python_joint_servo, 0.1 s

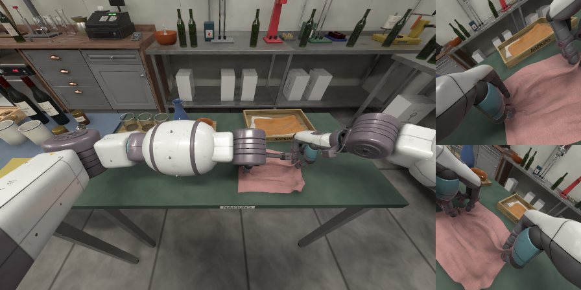R joints 96 79 -77 130 56 -52 44, 607 -296 867, 0 5 -100, 96 28 1, 0, tips 22 35 152, 27 54 152, 9 56 78. L joints 99 23 -85 122 34 -97 93, 604 -107 840, 0 -5 -100, -100 0 0, 15, tips 22 -34 153, 23 -83 155, 9 -55 93. Torso joints 383. Base. Head 0 46. Camera 233 0 1334, 70 0 -72, 0 -100 0
right.servo_j([1.674, 1.387, -1.342, 2.264, 0.982, -0.915, 0.764])
right.gripper.move(0.000)
right.move_thumb(0.022, 0.035, 0.152)
right.move_index(0.027, 0.054, 0.152)
right.move_middle(0.009, 0.056, 0.078)
left.servo_j([1.733, 0.404, -1.487, 2.123, 0.585, -1.695, 1.615])
left.gripper.move(0.015)
left.move_thumb(0.022, -0.034, 0.153)
left.move_index(0.023, -0.083, 0.155)
left.move_middle(0.009, -0.055, 0.093)
torso.move(0.383)
base.move(0.000, 0.000, 0.000)
head.move(0.001, 0.801)

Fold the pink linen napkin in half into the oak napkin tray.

right.servo_j([1.674, 1.388, -1.342, 2.263, 0.983, -0.913, 0.763])
right.move_thumb(0.022, 0.045, 0.150)
right.move_index(0.028, 0.049, 0.149)
left.servo_j([1.736, 0.425, -1.495, 2.129, 0.588, -1.627, 1.546])
left.gripper.move(0.010)
left.move_thumb(0.021, -0.037, 0.153)
left.move_index(0.023, -0.078, 0.155)
